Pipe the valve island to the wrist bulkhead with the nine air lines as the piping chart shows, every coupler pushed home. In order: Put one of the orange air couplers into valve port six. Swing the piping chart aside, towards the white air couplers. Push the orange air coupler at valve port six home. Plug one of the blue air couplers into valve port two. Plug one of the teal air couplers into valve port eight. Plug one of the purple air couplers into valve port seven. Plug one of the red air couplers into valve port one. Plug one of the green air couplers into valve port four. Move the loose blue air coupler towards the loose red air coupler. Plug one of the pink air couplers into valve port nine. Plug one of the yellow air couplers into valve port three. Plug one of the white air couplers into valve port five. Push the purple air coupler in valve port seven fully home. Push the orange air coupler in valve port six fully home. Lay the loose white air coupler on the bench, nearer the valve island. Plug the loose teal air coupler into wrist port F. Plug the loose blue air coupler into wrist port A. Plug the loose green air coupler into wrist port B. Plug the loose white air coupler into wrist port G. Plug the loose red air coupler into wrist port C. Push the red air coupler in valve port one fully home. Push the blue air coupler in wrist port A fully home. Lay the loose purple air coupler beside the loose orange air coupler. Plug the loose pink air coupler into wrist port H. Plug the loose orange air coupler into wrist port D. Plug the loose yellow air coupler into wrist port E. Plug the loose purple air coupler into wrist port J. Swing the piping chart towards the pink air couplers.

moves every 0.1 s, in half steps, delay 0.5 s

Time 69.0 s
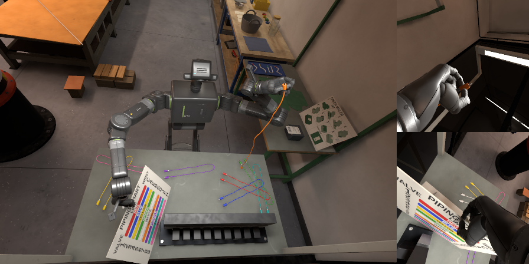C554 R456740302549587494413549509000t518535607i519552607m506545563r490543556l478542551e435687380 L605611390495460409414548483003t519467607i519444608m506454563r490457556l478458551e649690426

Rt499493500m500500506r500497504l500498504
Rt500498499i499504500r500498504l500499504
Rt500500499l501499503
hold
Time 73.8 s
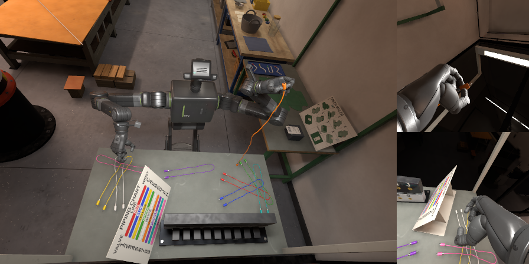C554 R446723358533594488463501407025t516519606i516574608m506544574r490540566l479539560e388711438 L605611391495459409414548483003t519466606i519443608m506454563r490457556l478458551e649690426

hold
hold
hold
Lt499493497
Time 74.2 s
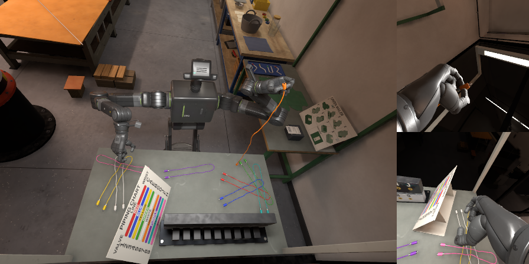C554 R446723358532594488463501407025t516519606i516574608m506544574r490540566l479539560e388711437 L605611391495459409414548483003t519466606i519443608m506454563r490457556l478458551e649690426

hold
hold
hold
hold
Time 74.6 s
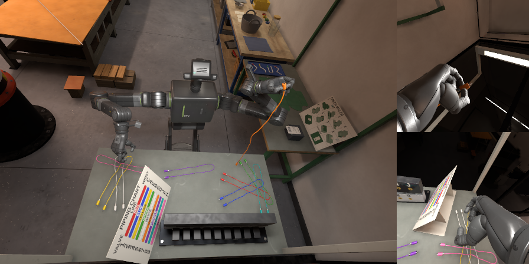C554 R446723358532594488463501407025t516519606i516574608m506544574r490540566l479539560e388711437 L605611391495459409414548483003t519466606i519443608m506454563r490457556l478458551e649690426

hold
hold
hold
hold
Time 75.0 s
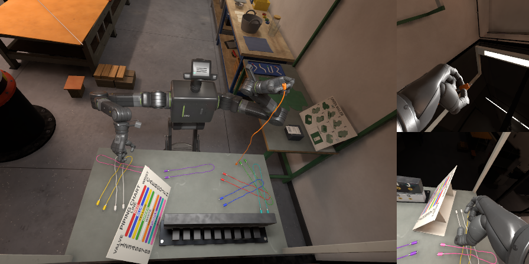C554 R446723358533594488463501407025t516519606i516574608m506544574r490540566l479539560e388711437 L605611391495459409414548483003t518466606i519443609m506454563r490457556l478458551e649690426

hold
hold
hold
hold
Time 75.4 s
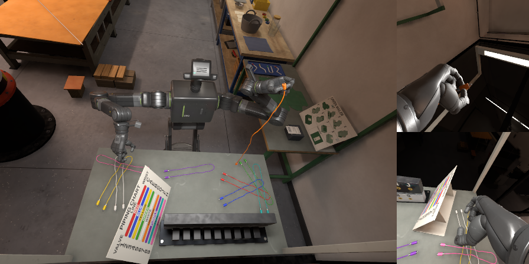C554 R446723358533594488463501407025t516519606i516574608m506544574r490540566l479539560e388711437 L605611391495459409414548483003t518466606i519443609m506454563r490457556l478458551e649690426

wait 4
B499496499
B497486496
B494473492
B491461489
B489452486
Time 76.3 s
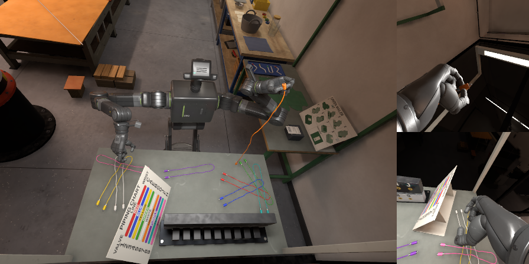C554 R446723358533594488463501407025t516519606i516574608m506544574r490540566l479539560e388711437 L605611391495459409414548483003t518466606i519443609m506454563r490457556l478458551e649690426

B488446485
B488445484
B488448485
B489454487
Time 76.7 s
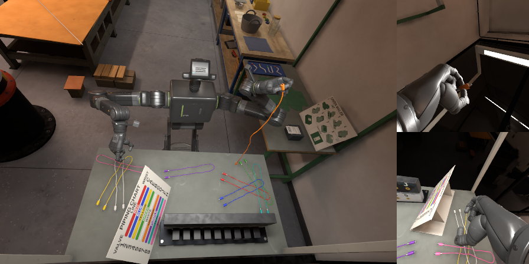C554 R441722359531594487462500408025t516519606i516574608m506544574r490540566l479539560e382711439 L602611390494459409414548484003t518466606i519443609m506454563r490457556l478458551e643690425

B492464490
B495476493
hold
hold
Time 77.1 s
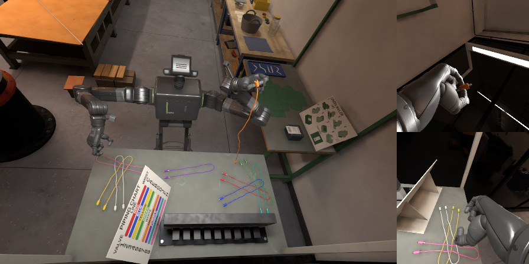C554 R412723365532594486457501409025t516519606i516574608m506544574r490540566l479539560e360711447 L572610389490459409414549488003t518466606i519443609m506454563r490457556l478458551e619690422

hold
R504498496500500500500
hold
hold
